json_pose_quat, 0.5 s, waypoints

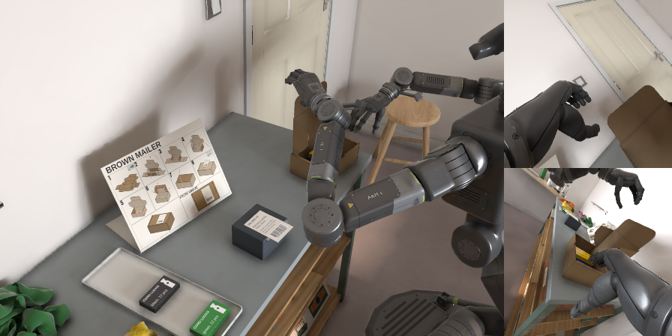R 504 -62 870, 2 41 -91, 5 91 41, 96, tips 15 -13 123, 21 106 124, 4 106 125, -12 107 121, -28 102 103. L 547 224 1099, 76 -23 -61, -58 19 -79, 50, tips 15 -14 124, 21 -79 125, 4 -79 126, -12 -80 122, -28 -82 109. Base. Camera -430 1224 1831, 62 -52 -59, -64 -77 0
{"right": {"position": [0.504, -0.062, 0.870], "rotation": [0.002, 0.026, 0.978, 0.207], "gripper": 0.096, "thumb": [0.015, -0.013, 0.123], "index": [0.021, 0.106, 0.124], "middle": [0.004, 0.106, 0.125], "ring": [-0.012, 0.107, 0.121], "little": [-0.028, 0.102, 0.103]}, "left": {"position": [0.547, 0.224, 1.099], "rotation": [0.269, -0.529, 0.724, -0.352], "gripper": 0.050, "thumb": [0.015, -0.014, 0.124], "index": [0.021, -0.079, 0.125], "middle": [0.004, -0.079, 0.126], "ring": [-0.012, -0.080, 0.122], "little": [-0.028, -0.082, 0.109]}, "base": [0.000, 0.000, 0.000]}

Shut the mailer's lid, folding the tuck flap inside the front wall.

{"right": {"position": [0.531, -0.047, 0.840], "rotation": [-0.014, -0.049, 0.970, 0.240], "middle": [0.004, 0.106, 0.126], "little": [-0.028, 0.104, 0.102]}, "left": {"position": [0.607, 0.132, 1.122], "rotation": [0.366, -0.577, 0.617, -0.391], "middle": [0.004, -0.080, 0.126], "little": [-0.027, -0.082, 0.109]}}
